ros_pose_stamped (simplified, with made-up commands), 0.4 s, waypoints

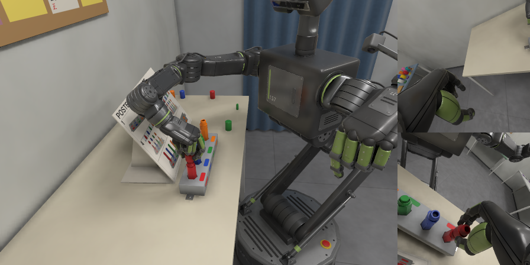R 481 37 128, -1 -1 -100, -80 60 0, 20, tips 15 27 124, 24 62 125, 6 63 125, -11 43 56, -22 42 51. L 341 431 300, 0 0 -100, -100 9 0, 27, tips 15 -17 125, 15 -75 125, 6 -44 74, -10 -41 66, -21 -39 59. Base. Camera 700 627 599, -34 -78 -53, -89 44 -8
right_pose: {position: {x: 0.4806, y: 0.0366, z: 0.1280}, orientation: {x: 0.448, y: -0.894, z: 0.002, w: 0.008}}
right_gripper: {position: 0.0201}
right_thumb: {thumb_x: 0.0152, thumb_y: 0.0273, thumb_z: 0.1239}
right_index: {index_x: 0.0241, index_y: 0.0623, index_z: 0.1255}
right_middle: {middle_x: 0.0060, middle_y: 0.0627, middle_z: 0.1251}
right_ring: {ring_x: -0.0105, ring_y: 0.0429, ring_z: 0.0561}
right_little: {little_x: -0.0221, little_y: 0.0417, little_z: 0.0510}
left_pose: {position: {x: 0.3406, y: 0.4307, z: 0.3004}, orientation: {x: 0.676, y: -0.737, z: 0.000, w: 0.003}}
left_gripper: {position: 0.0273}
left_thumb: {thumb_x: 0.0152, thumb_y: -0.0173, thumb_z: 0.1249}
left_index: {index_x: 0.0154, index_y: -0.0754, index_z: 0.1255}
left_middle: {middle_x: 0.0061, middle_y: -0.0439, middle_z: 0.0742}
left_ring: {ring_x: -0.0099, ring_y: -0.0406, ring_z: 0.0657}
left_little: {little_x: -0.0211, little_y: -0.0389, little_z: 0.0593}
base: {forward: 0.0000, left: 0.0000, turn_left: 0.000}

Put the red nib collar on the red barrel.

right_pose: {position: {x: 0.4809, y: 0.0366, z: 0.1116}, orientation: {x: 0.448, y: -0.894, z: 0.002, w: 0.007}}
right_gripper: {position: 0.0055}
right_thumb: {thumb_x: 0.0165, thumb_y: 0.0421, thumb_z: 0.1196}
right_index: {index_x: 0.0224, index_y: 0.0534, index_z: 0.1226}
right_middle: {middle_x: 0.0058, middle_y: 0.0564, middle_z: 0.1226}
right_ring: {ring_x: -0.0107, ring_y: 0.0431, ring_z: 0.0559}
right_little: {little_x: -0.0215, little_y: 0.0412, little_z: 0.0511}
left_pose: {position: {x: 0.3404, y: 0.4307, z: 0.3004}, orientation: {x: 0.676, y: -0.737, z: 0.000, w: 0.002}}
left_thumb: {thumb_x: 0.0153, thumb_y: -0.0174, thumb_z: 0.1249}
left_index: {index_x: 0.0153, index_y: -0.0760, index_z: 0.1254}
left_middle: {middle_x: 0.0060, middle_y: -0.0440, middle_z: 0.0744}
left_ring: {ring_x: -0.0101, ring_y: -0.0406, ring_z: 0.0654}
left_little: {little_x: -0.0208, little_y: -0.0388, little_z: 0.0594}
base: {forward: 0.0000, left: 0.0002, turn_left: 0.000}
